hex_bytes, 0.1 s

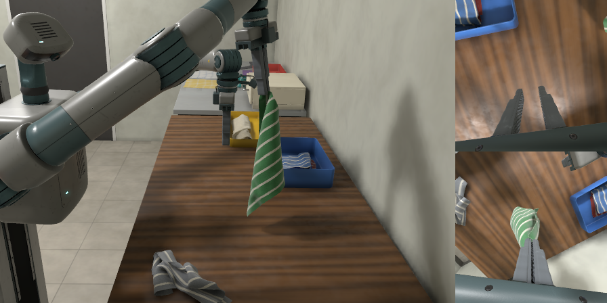R 101 270 1114, 17 99 0, 60 -10 80, 2. L 7 494 1336, 0 100 0, -2 0 -100, 30. Base. Camera 676, 1 37 93, 100 -2 0

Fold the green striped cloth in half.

7FD7FC800800800800FFF800800800800800800C3F800800800
